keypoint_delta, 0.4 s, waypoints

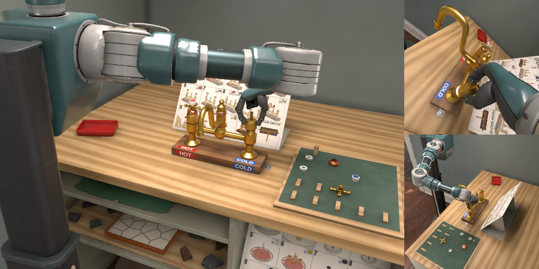R 163 496 1097, 0 100 0, -93 0 36, 30, tips 15 24 124, 25 68 126, 6 70 125, -10 43 56, -22 41 51. Base. Camera 1512, 1 45 89, 100 -2 0

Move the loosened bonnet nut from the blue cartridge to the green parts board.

R503438499486501504515501495t501517496i498491498m500493498r500499500l501499501 B500500500
